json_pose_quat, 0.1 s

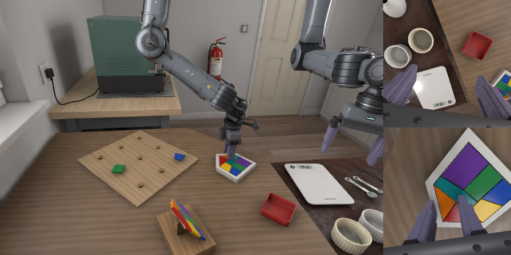R 174 13 37, -1 2 -100, 98 22 0, 37. L 418 279 240, 3 -6 -100, -31 -95 5, 94. Base. Camera 920 -83 555, -87 -7 -48, -10 99 4
{"right": {"position": [0.174, 0.013, 0.037], "rotation": [0.008, -0.626, -0.780, -0.004], "gripper": 0.037}, "left": {"position": [0.418, 0.279, 0.240], "rotation": [0.029, 0.987, -0.155, 0.021], "gripper": 0.094}, "base": [0.000, 0.000, 0.000]}

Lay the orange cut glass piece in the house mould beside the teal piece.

{"right": {"position": [0.181, 0.011, 0.065], "rotation": [0.060, -0.628, -0.775, -0.048], "gripper": 0.077}, "left": {"position": [0.418, 0.278, 0.240]}}
